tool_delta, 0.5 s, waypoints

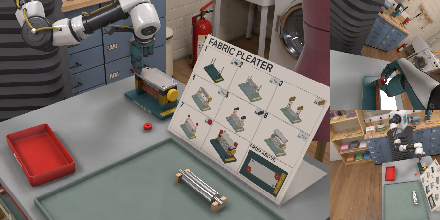R -89 674 1364, 0 100 0, -17 0 99, 16, tips 15 31 124, 24 62 126, 7 63 125, -10 42 56, -22 42 51. Base. Camera 786, 0 52 85, 100 0 0

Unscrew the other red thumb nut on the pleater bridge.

R500499495501499591518t500491500i500510499m500508500r500497503l500499504
